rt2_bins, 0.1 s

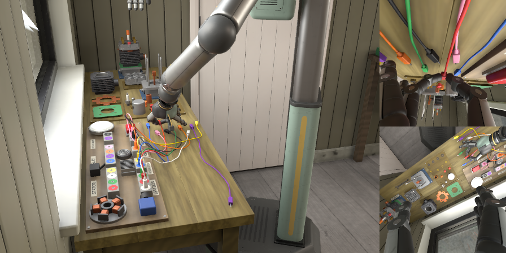R 547 40 454, 0 0 -100, 0 100 0, 126, tips 0 -75 145, 23 74 147, 0 74 147, -23 74 147. L 427 233 37, 35 -55 -76, 85 52 1, 5, tips 0 14 143, 23 -93 137, 0 -8 143, -23 -80 144. Base. Camera -33 1587 686, 22 -88 -43, -97 -24 -1

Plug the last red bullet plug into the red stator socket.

0 128 128 128 128 128 128 0 128 128 128 128 128 128 128 128 128 128 128 128 129 135 144 136 133 128 255 128 132 131 128 130 129 128 123 132 128 128 128 128 128 128
